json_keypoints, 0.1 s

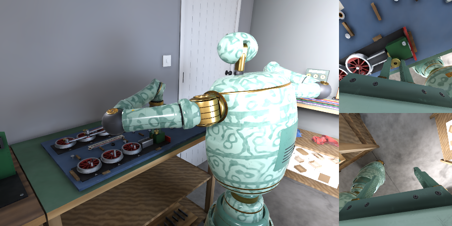R 169 -530 132, 2 -2 -100, -27 -96 1, 98. L 387 209 85, 0 0 -100, -62 -79 0, 23. Base. Camera -324 817 508, 67 -66 -33, -70 -72 1
{"right": {"points": [167.2, -527.7, 252.3, 184.8, -473.3, 131.5, 153.4, -586.6, 133.2]}, "left": {"points": [386.6, 208.6, 205.0, 373.2, 192.0, 84.9, 399.9, 225.9, 85.0]}, "base": [0.0, 0.0, 0.000]}

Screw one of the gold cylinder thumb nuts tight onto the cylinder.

{"right": {"points": [167.5, -528.0, 252.1, 185.2, -473.7, 131.3, 153.7, -587.0, 133.0]}, "left": {"points": [386.9, 208.6, 202.7, 380.7, 201.0, 82.7, 393.0, 216.7, 82.7]}, "base": [-0.1, 0.0, 0.000]}
